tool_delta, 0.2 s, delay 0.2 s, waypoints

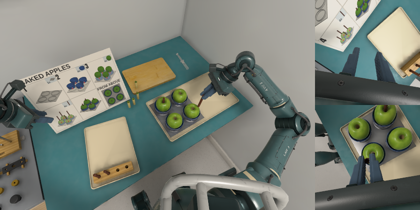R 222 572 389, -48 87 -12, -23 1 97, 10. L -406 525 252, 21 93 31, 83 0 -56, 32. Base. Camera 774, 2 86 51, 100 -2 0

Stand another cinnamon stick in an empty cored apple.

R483508495499498501496 L500501501500501500500 B500500500
